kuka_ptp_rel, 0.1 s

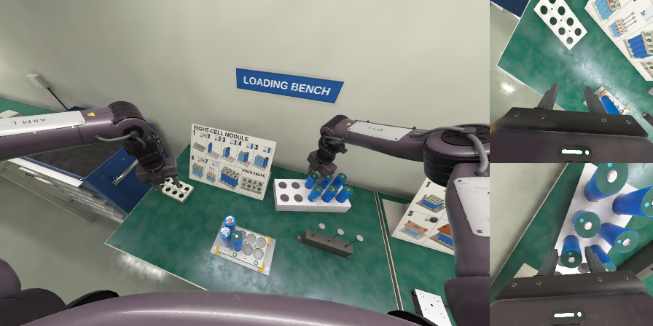R joints 94 30 -127 61 -60 20 6, 600 -290 131, 0 0 -100, -87 -49 0, 52. L joints 118 58 -127 110 -73 9 -21, 447 297 237, 0 0 -100, 34 -94 0, 52. Torso joints 880. Base. Camera 136 5 738, 66 3 -75, 5 -100 0

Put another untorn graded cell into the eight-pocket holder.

R: PTP_REL {A1 -0.06, A2 -0.05, A3 0.00, A4 -0.07, A5 0.03, A6 0.00, A7 0.00}
